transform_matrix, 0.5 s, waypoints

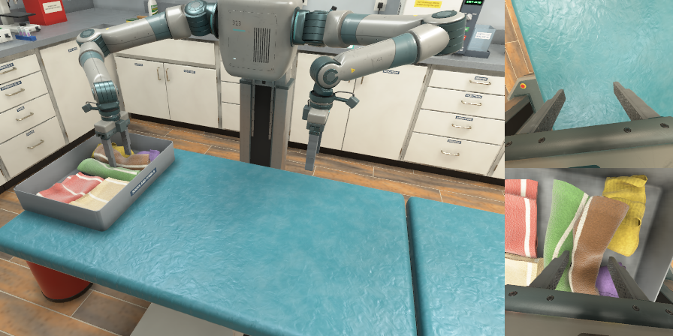R 511 -383 50, 0 0 -100, -100 -1 0, 80. L 489 325 198, 3 0 -100, 100 0 3, 100. Base. Camera 1352 409 724, -79 -25 -56, -32 95 3
right matrix: 0.007 -1.000 0.001 0.511 -1.000 -0.007 -0.002 -0.383 0.002 -0.001 -1.000 0.050; gripper: 0.080
left matrix: -0.005 0.999 0.034 0.489 1.000 0.005 -0.001 0.325 -0.001 0.034 -0.999 0.198; gripper: 0.100
base: 0.000 0.000 0.000

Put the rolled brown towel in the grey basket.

right matrix: 0.007 -1.000 0.000 0.511 -1.000 -0.007 -0.002 -0.383 0.002 0.000 -1.000 0.034
left matrix: -0.005 0.999 0.034 0.489 1.000 0.005 -0.002 0.325 -0.002 0.034 -0.999 0.198
